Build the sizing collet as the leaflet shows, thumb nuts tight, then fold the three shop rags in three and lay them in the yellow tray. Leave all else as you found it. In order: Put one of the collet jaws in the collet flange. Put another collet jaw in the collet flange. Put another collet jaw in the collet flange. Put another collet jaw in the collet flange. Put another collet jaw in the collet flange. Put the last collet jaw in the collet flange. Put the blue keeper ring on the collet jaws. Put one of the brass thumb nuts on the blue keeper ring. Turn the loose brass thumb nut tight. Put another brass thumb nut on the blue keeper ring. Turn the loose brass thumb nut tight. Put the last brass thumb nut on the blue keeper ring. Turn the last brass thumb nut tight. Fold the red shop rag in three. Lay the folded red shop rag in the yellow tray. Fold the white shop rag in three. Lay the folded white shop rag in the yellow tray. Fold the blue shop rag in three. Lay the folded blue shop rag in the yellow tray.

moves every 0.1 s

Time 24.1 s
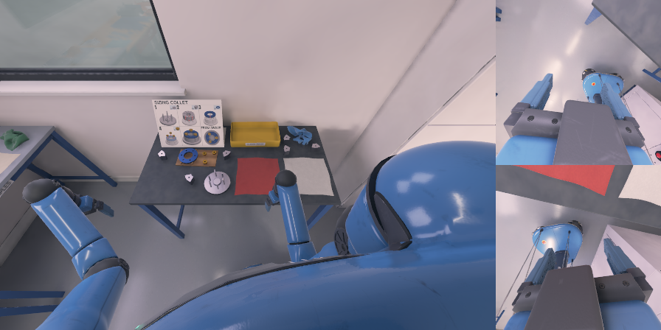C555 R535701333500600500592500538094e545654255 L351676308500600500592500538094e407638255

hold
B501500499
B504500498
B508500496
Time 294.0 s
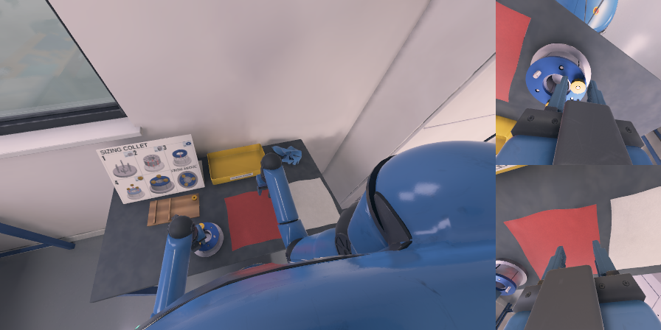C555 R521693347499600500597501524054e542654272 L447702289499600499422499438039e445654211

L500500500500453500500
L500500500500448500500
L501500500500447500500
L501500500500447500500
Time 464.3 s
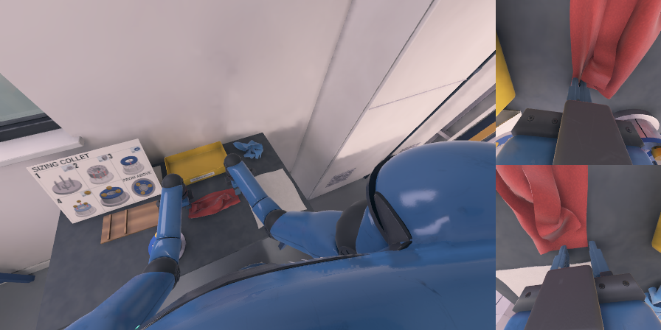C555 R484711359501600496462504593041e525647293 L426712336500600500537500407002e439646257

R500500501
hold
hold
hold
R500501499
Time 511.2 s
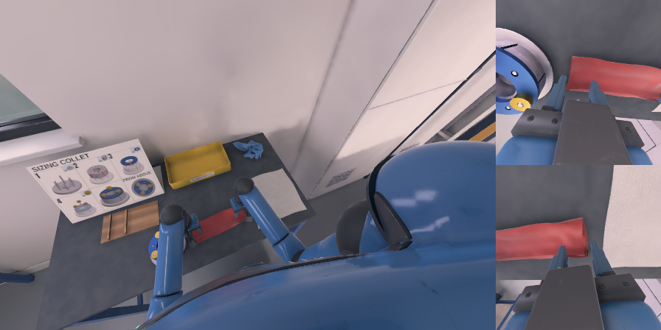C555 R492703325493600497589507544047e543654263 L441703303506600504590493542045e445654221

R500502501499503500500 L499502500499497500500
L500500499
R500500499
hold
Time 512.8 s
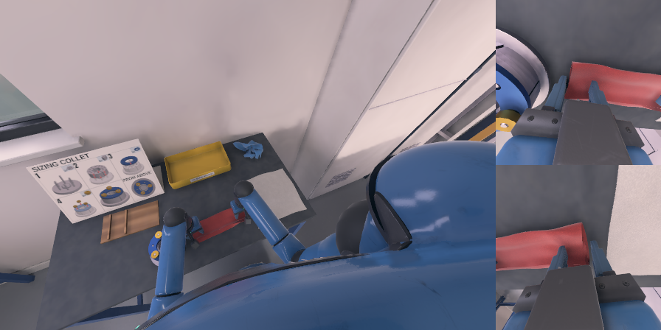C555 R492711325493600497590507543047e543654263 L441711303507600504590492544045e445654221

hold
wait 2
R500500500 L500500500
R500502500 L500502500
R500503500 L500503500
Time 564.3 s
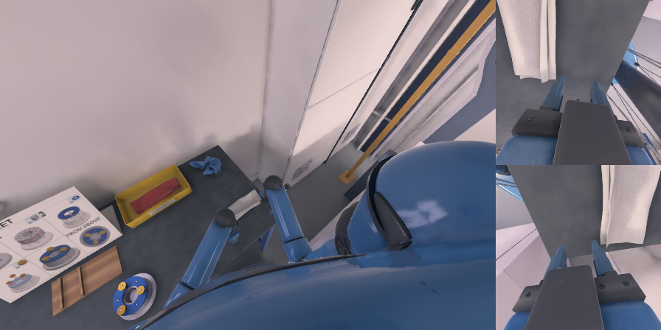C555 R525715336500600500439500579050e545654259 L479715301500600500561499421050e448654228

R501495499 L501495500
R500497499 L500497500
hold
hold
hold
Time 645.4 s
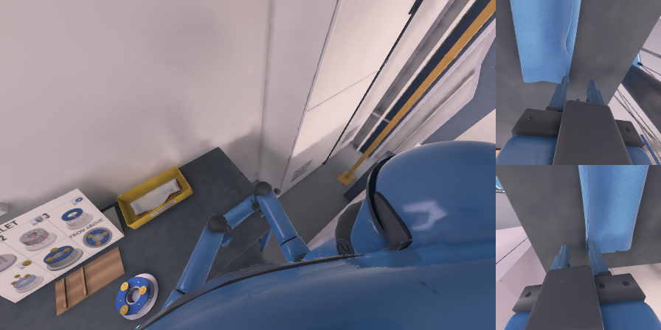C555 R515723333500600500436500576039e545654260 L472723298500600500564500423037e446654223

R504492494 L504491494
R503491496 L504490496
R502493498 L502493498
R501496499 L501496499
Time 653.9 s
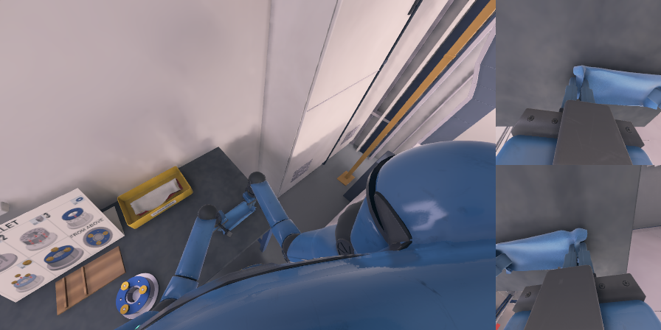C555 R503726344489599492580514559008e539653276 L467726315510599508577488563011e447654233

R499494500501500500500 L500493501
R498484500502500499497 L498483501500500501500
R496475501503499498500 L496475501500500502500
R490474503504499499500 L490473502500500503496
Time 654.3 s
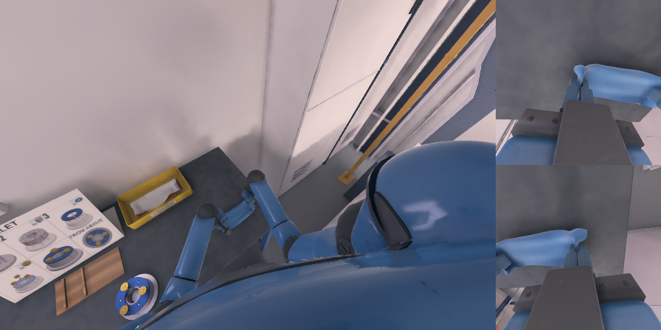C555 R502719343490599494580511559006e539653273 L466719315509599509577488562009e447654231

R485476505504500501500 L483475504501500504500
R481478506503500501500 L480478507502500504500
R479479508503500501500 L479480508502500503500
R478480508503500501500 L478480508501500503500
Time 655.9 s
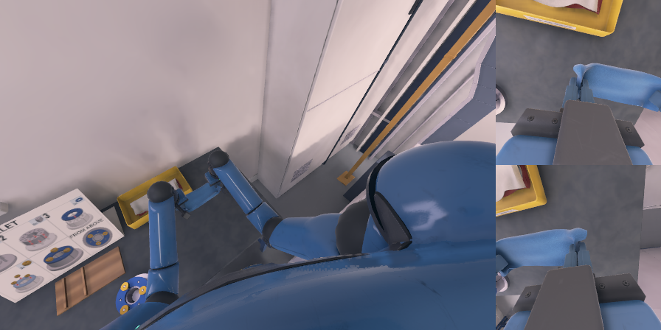C555 R462688353481598512579508561006e522648287 L426687326493598520579493561009e442653238

R474486506502500502500 L473486505502499503500
R474486506503500502500 L473486505502499503500
R473486505503500502500 L473486505502500503500
R474486505502500502500 L473486505502500503500
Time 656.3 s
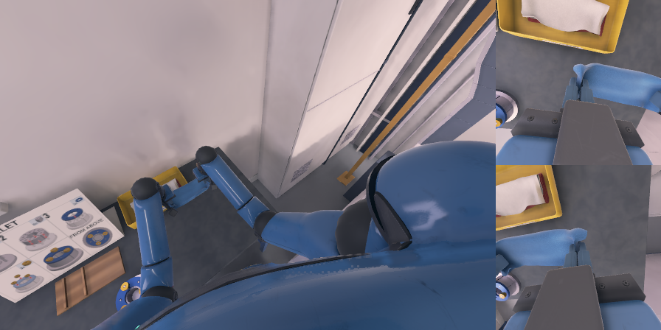C555 R448681356478596516579508561006e515644291 L412681328489596524579494561009e439652242

R474486506502500502500 L473486505502499503500
R473488506502500502500 L473487505
R473489506 L473488505501500501500
R473489506501500501500 L472489505501500501500
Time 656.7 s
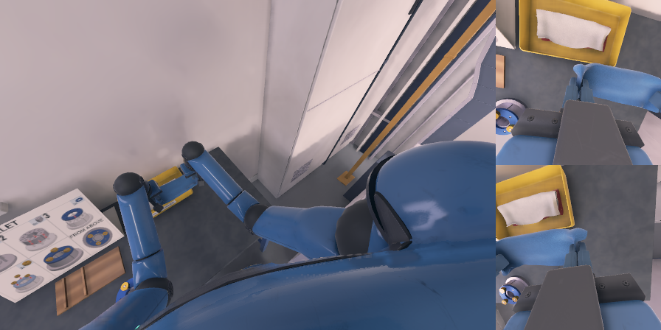C555 R436675358475595518579509561006e508639296 L400675331487596526579494561009e435650247

R473489506502500501500 L472490506501500502500
R473489506 L472489505501500502500
R473489506501500501500 L472488505
R473489506 L473489505501499501500
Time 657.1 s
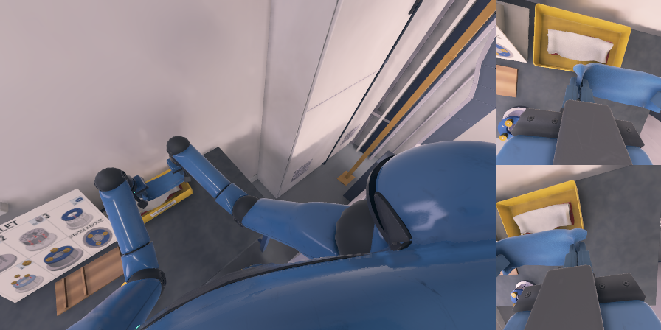C555 R424670361474594519578509561006e499632300 L387670333485595528579494561009e429647252

R473490506501499501500 L473489506
R473490506 L472489506501500501500
R473490506501500501500 L472489505502500501500
R473489506 L472489505
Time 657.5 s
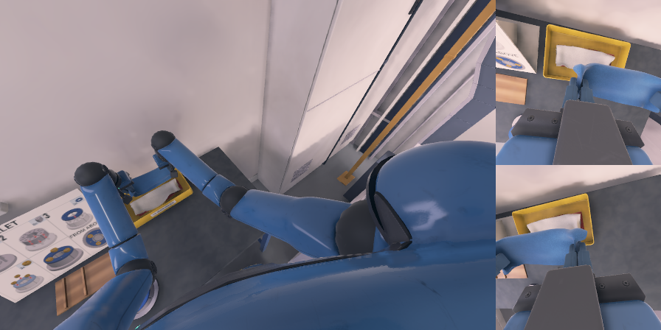C555 R411665363472594520578510562006e490623303 L375665336484594530579494561009e422644257

R473489506501500501500 L472489505501500502500
R473489506502500501500 L472489505
R474490506 L474490505501499501500
R481492505 L481492504
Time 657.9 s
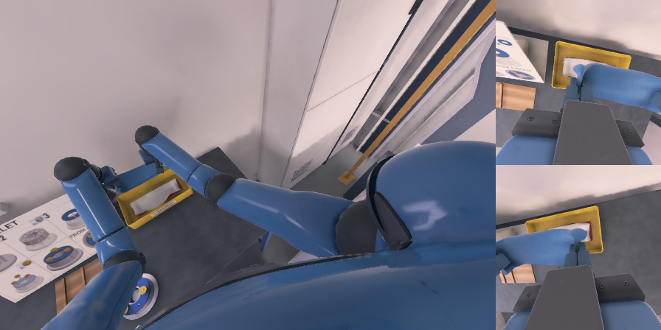C555 R399661366471593522578510562006e481610307 L363661338483594531579494561009e415639261

R489495503 L488495502
R496498501500500501500 L495497500500500501500
L499498500
hold
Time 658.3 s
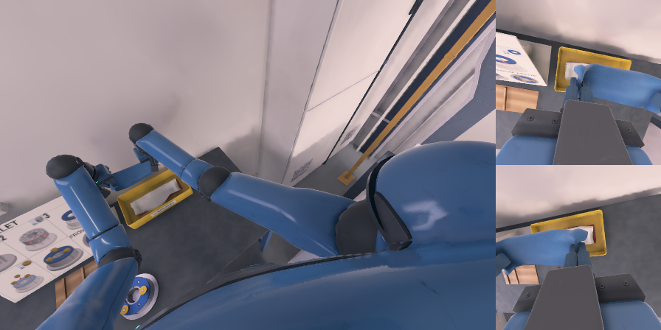C555 R396659366470593522578510562006e479606308 L360660339483593531579494561009e414638262

hold
L500500499
hold
R500502500 L500502499
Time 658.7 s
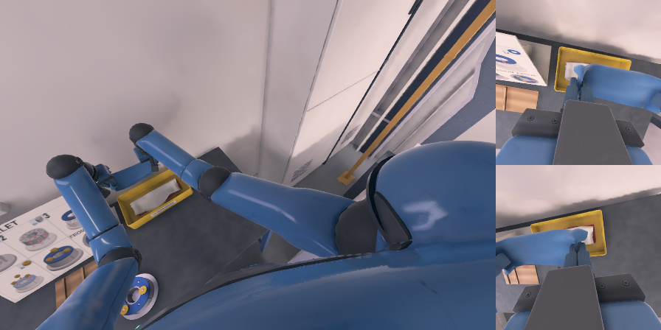C555 R396659367470593522578511562006e479606308 L359660339482593531579494561009e414638262

R501506500e500506500 L500506500e500506500
R501510500e500512500 L500511500e500512500
R501516500e500518500 L500515500e500518500
R500520500e500520500 L500520500e500521499
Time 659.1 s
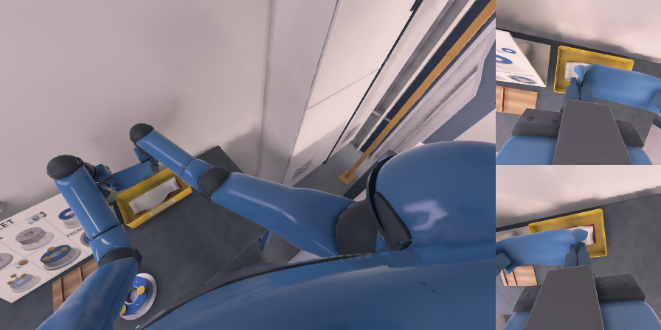C555 R396660367470593522578510562006e479607308 L359660339482593531579494561009e414639262

R500525500e500521500 L500525500e501522498
R500525500e500520500 L500525499e501522498
R501522500e500520500 L500522499e501521499
R501519500e500520500 L500519499e500520500
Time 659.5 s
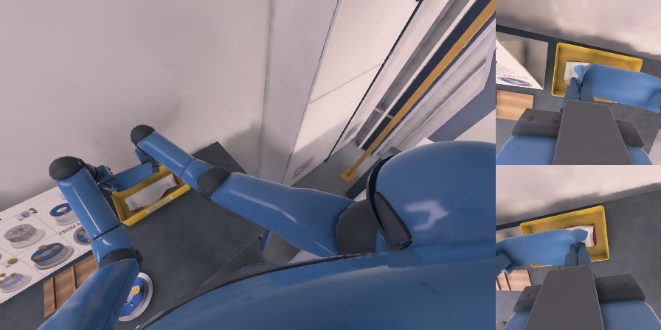C555 R396661367470593522578510562006e479606308 L360662339483593531579494561009e414638262

R501519500e500520500 L500519500e500520500
R501520500e500520500 L500520500e500520500
R500519500e500520500 L499518500e500520500
R500519500e500521500 L499519500e500520500
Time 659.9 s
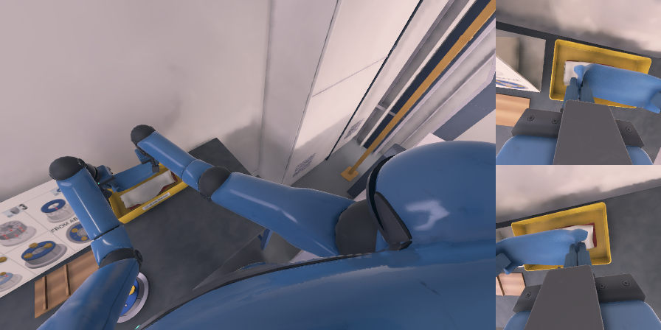C555 R396661367470593522578511562006e479606308 L359661339482593531579494561009e414638262

R500519500e500521499 L500520499e500521500
R501522499e500521500 L500521499e501522499
R501521499e500521500 L500521499e501521499
R501519500e500520500 L500519500e500520500
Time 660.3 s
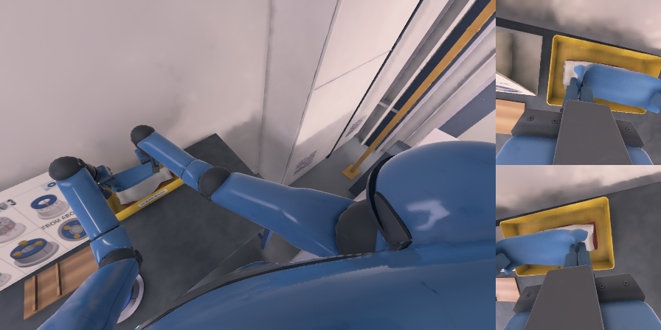C555 R396661367470593522578510562006e479606308 L360662339482593531579494561009e414638262

R501519500e500520500 L500519500e500520500
R500520500e500519500 L500519500e500520500
R500520500e499519500 L500519500e500520500
R500518500e500520500 L500519499e500520500
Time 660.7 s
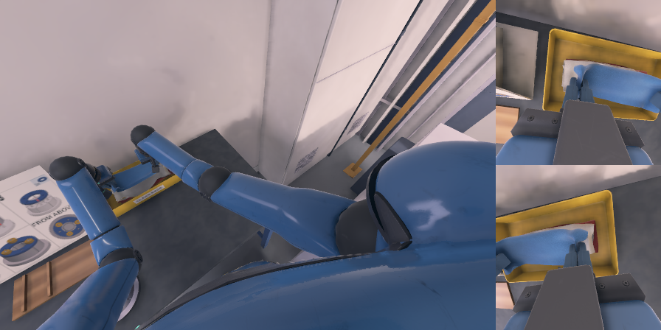C555 R396661367470593522578510562006e479606308 L360661339482593531579494561009e414638262

R501517500e500521500 L500518499e500520500
R501514500e500520500 L500514500e499519501
R501509500e500515500 L500508500e499514502
L500503499
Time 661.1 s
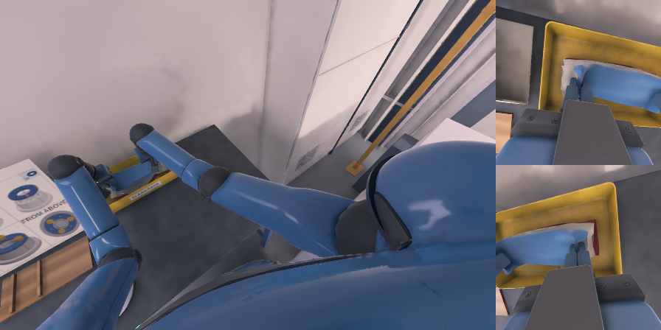C555 R396659367470593522578510562006e479606308 L360659339482593531579494561009e414638262

hold
hold
hold
R500501500
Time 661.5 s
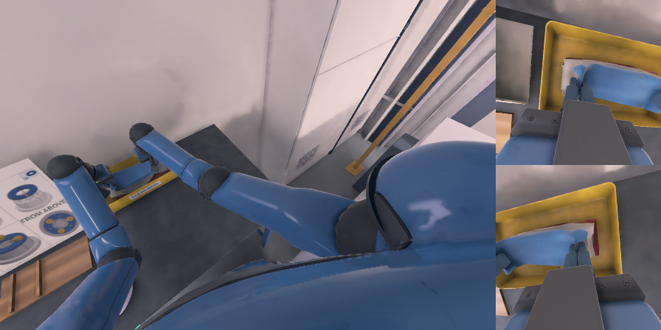C555 R396659367470593522578511562006e479606308 L360659339482593531579494561009e414638262

hold
R500501500 L500501500
R501502500 L500502500
R501503500 L500504499
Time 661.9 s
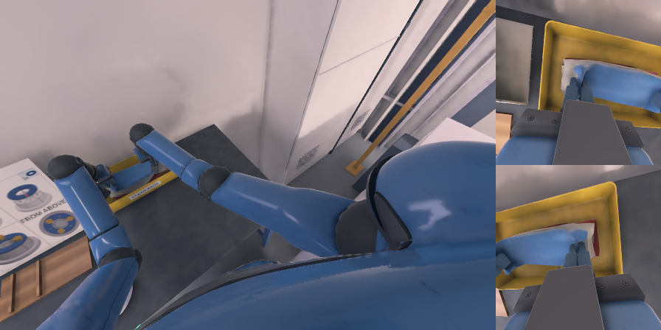C555 R396660367470593522578510562006e479606308 L360660339482593531579494561009e414638262

R501505500501500499500 L499505499
R501506501 L499506499
R501507501 L499506499
R501506501 L499506500
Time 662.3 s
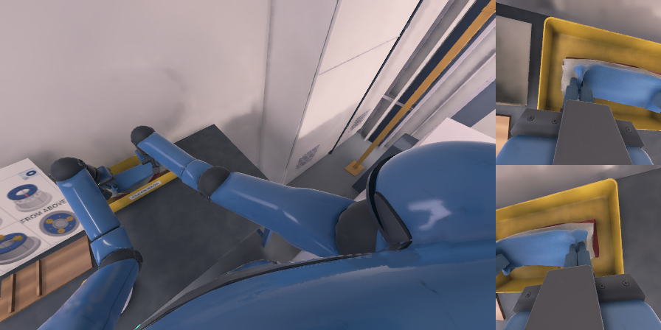C555 R396663367471593522578510562006e479606308 L359663339483593531579494561009e414639261

R501506501 L499505500
R501504501 L500504499
R500502500 L500502499
R500501500
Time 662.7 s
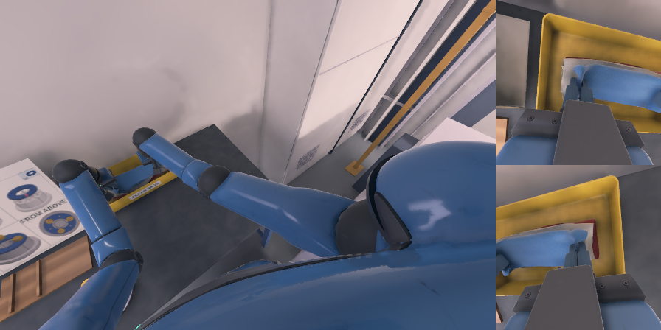C555 R396665367471593522578510562006e478605308 L359665338483593531579494561009e414639261

hold
hold
R501500500501500500540 L500500500501500501540
R501500500501500500540 L500500500501500501540
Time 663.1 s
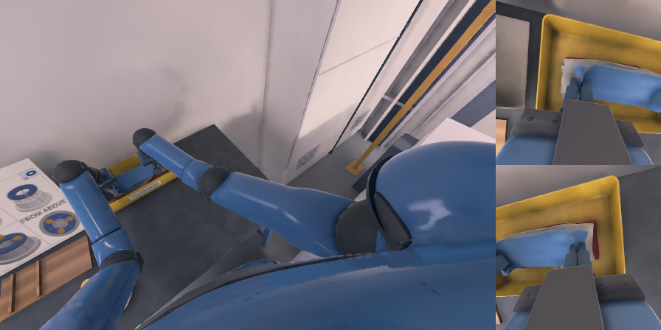C555 R396665367470593523578509562006e479606308 L359665339482593532579494561009e415639260

R501500500500500499540 L500499499500499500540
R500499500500500499540 L499499499500499500540
R500499500500500500537 L499500500500500500536
hold
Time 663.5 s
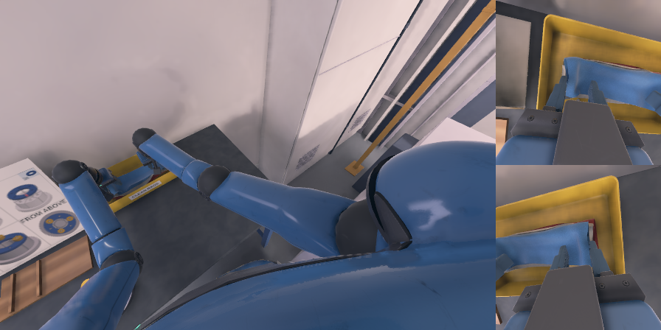C555 R396665367471593523578509562046e478605308 L359665339482593532579494561049e415639260

hold
hold
hold
R501500500 L500499499
R502499501 L499499498
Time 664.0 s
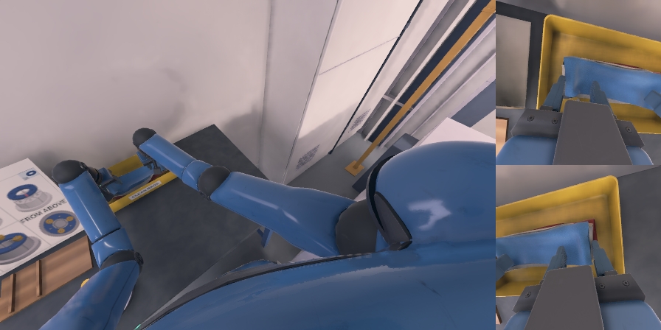C555 R396665367471593523578509562050e478606308 L359664338482593532579494561049e415639261

R503499502 L497499497
R504498503 L496499497
R505498503501500499500 L496498497500500501500
R505499503 L496498496
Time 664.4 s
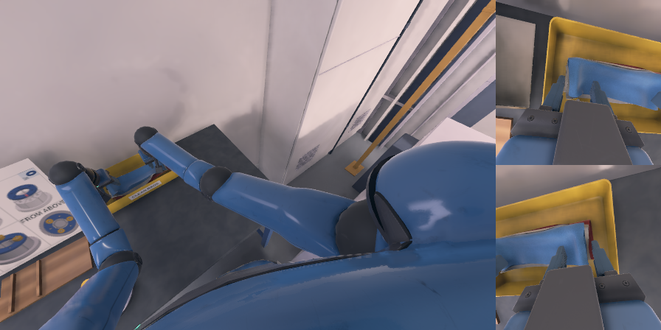C555 R398664369471593523578508562050e479607308 L357664337482593532579495561050e414639260

R504499503 L496499496
R504498503 L497499497
L498499498
L499499499
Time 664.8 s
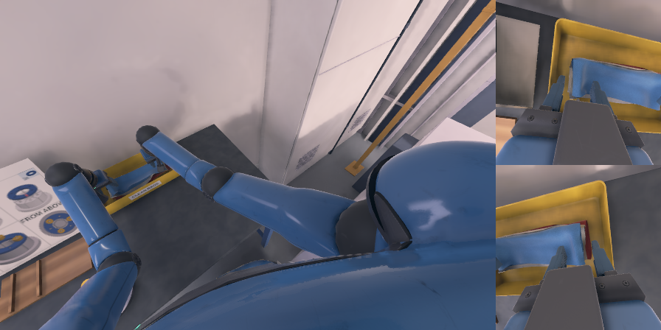C555 R399664370472593524578508562050e480608309 L356664336481593532579495561050e414639260

R501499500
hold
hold
R500500500
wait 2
R500498500 L500499499
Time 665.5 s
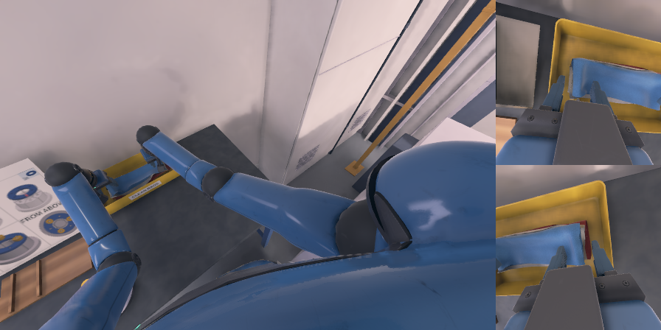C555 R399664370472593524578508562050e480608309 L356664336481593532579495561050e413639260

R500495500e500496500 L500495499e500495500
R500489500e500489500 L500489500e500489500
R500484500e500484500 L500483500e500483500
R501479500e500482499 L501479499e500481501
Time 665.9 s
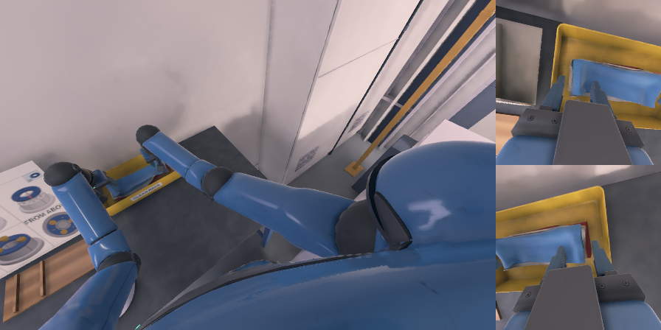C555 R399663370472593524578508562050e480608309 L356663336481593532579495561050e413639260

R501475499e500481499 L500475499e499479501
R500476499e500480499 L500476500e500479501
R500479500e500480500 L500479500e500480501
R500481500e500481500 L500481500e500481501
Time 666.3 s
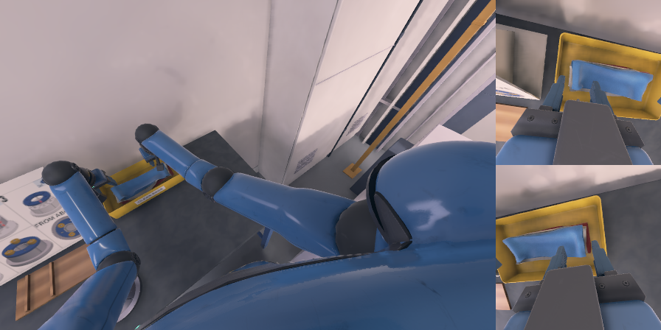C555 R399662370472593524578508562050e480608309 L356662336481593532579495561050e413639260

R500482500e500481500 L500482500e501481500
R500481500e500481499 L501481500e501480500
R500479500e500480499 L501479500e500480500
R501480500e500481499 L500480499e500480500
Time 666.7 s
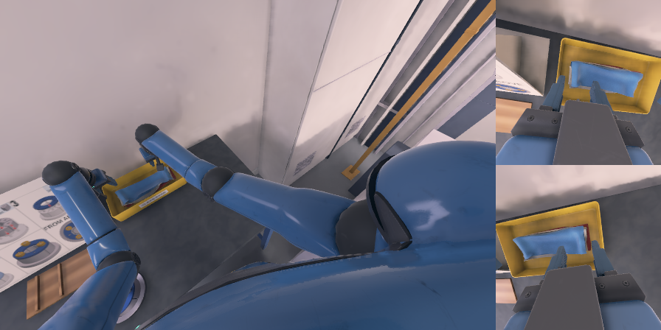C555 R399662370472593524578508562050e480608309 L356662336481593532579495561050e413639260

R501480500e500481499 L500480499500499500500e500480500
R500480500e500481499 L500480500e500480500
R500481500e500481499 L500481500e500481500
R500482499e500481499 L500482500e500481500
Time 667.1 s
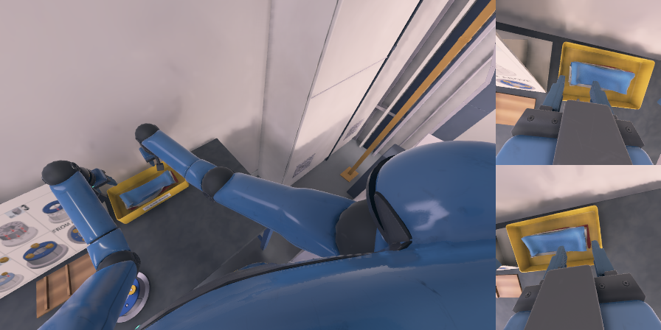C555 R399662370472593524578508562050e480608309 L356662336481593532578495562050e413639260

R500480499e500480499 L500480500e500480500
R500479500e500480500 L501479500e500480500
R500480500e500481500 L501480500e500481500
R500482500e500481500 L500482500e500481500
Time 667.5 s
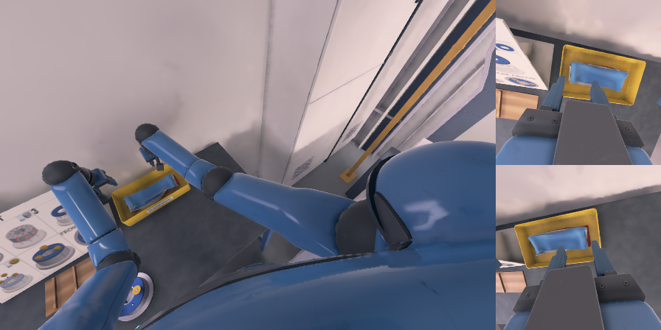C555 R399662370472593524578508562050e480607309 L356662336481593532578495562050e413638260

R500482500e500481499 L500483500e500481499
R500485500e500481499 L500485499e501482498
R501491500e500486499 L500490499e501486498
R501496500
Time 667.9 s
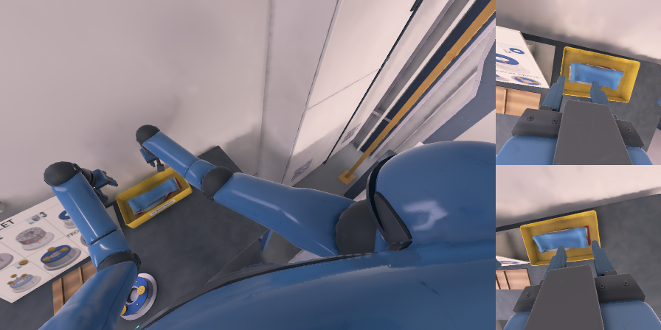C555 R399664370472593524578508562050e480608309 L356663336481593532578495562050e413639260

R500499500
hold
hold
hold
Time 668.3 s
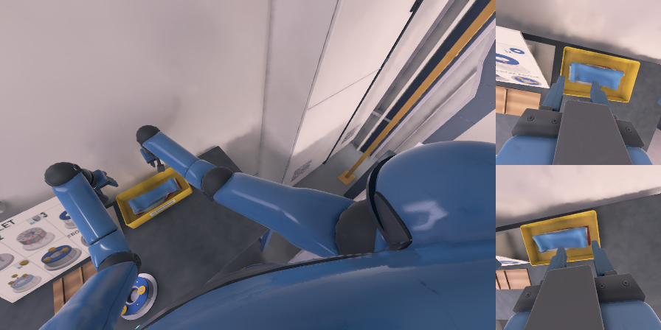C555 R399664370472593524578508562050e480608309 L356664336481593532578495562050e414639259

R505499498501501500520 L504499498500501501520
R512499496 L508499494
R523500493502501501500 L514499489501502501500
R532499492503502501500 L520499486502502502500
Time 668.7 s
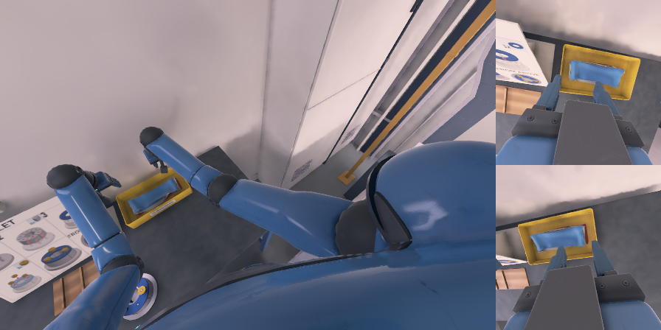C555 R405664368472592526579507561050e486617306 L359664333481593533580495560070e416642257

R536500490503502501500 L523499485502502502500
R536500490503502501500 L523499485502503502500
R536501490503503501500 L522500485502503502500
R535500490503503501500 L521501485502502501500
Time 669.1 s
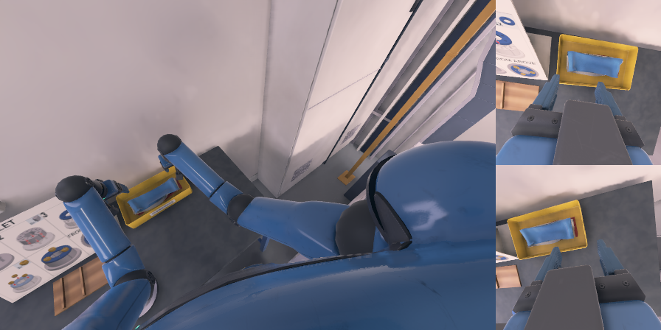C555 R420664364471590531581506559070e498632298 L369664327479591536582496557070e424647249

R534501490503502501500 L521500484502502501500
R534501491503502501500 L522500484501503502500
R535501491502503500500 L522500485501503502500
R536501490502503500500 L522501485502503501500
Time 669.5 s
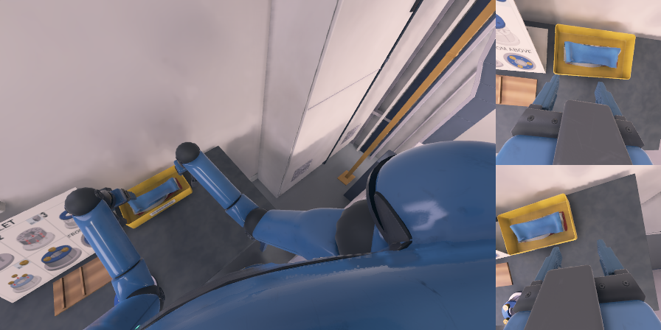C555 R436664360471588536583505556070e510642291 L379664320478589540584497554070e432651240

R535503490502502500500 L521502484502503501500
R534505490501502500500 L521503484501502501500
R535505491501503499500 L520504483500502501500
R535505491501503499500 L520505483500502501500
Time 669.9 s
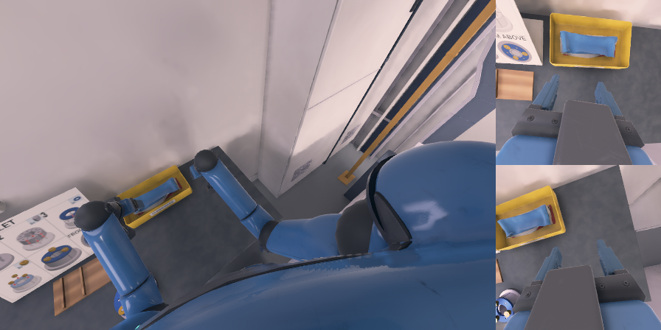C555 R450665356472588539585504553070e521649283 L387665313478588542586497551070e439654230

R534505490501503499500 L520505483500502501500
R535505491501503499500 L520505483500503501500
R535505491501503499500 L520505483
R535505490501503500500 L520506483501502501500
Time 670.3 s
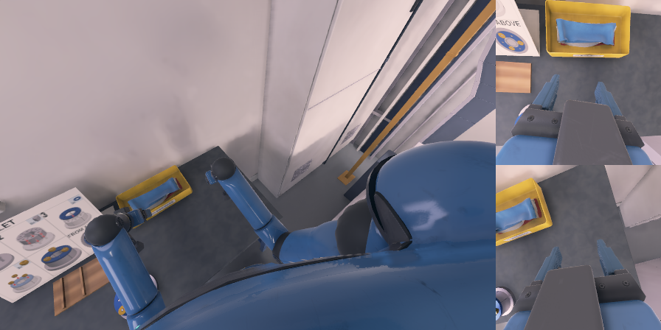C555 R465668352474587542587502549070e532652275 L396667306478588543588499548070e446654219

R534505490501503500500 L520506483501503501500
R534505491501503499500 L520505482
R535505491501503499500 L520505482500502501500
R534505491501503499500 L519505484500502501500
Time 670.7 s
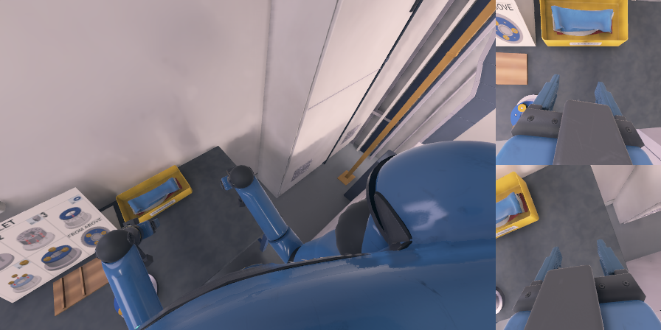C555 R483670347477587544589501545070e542654265 L406670297478587545590500544070e452653206

R525504493 L514504488500502500500
R514502496500502500500 L508503493
R506501499 L503501497
R501501500 L501500500500500500500
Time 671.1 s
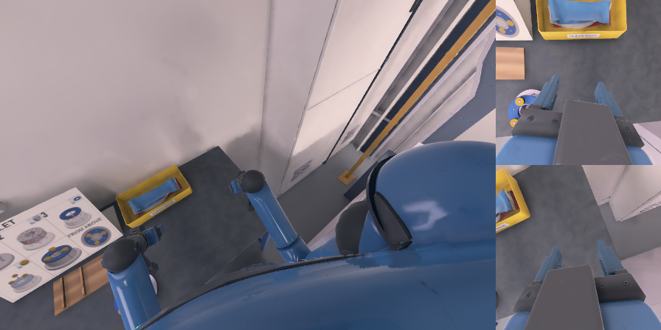C555 R490671345478586545591500542070e546654260 L410671293479587545590500543070e454652201

L500500501
hold
hold
hold
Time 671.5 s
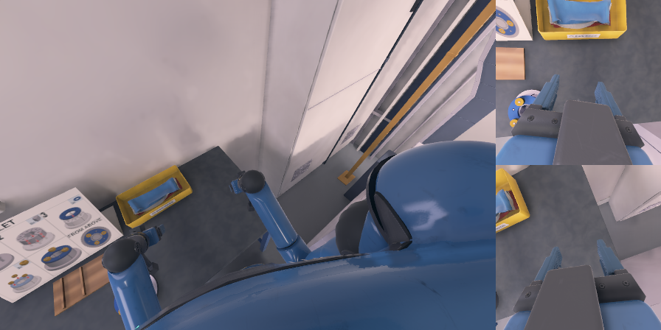C555 R491671345478586545591500542070e546654260 L411671293479587545590500543070e454652200

hold
hold
hold
hold
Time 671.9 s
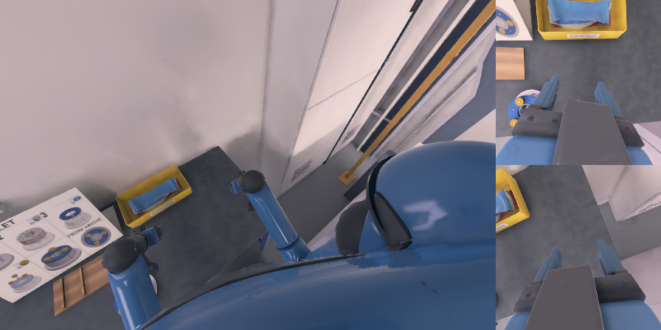C555 R491671345478587545591500542070e546654260 L411671293479587545590500543070e454652200

hold
hold
hold
hold
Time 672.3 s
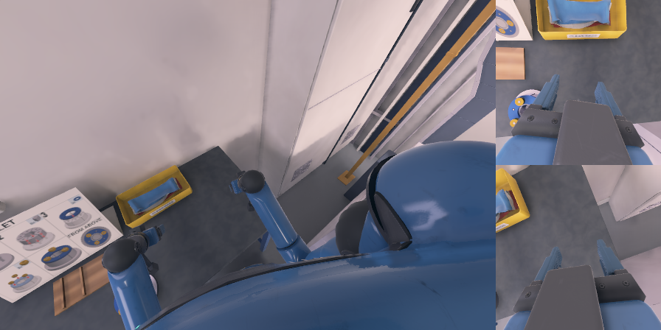C555 R491671345478586545591500542070e546654260 L410671293479587545590500543070e454652200

hold
hold
hold
hold
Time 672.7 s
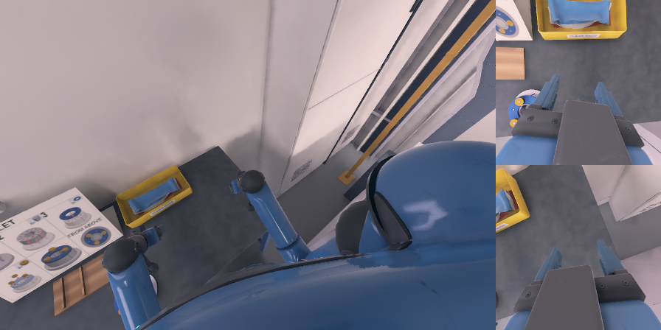C555 R491671345478586545591500542070e546654260 L410671293479587545590500543070e454652200

done
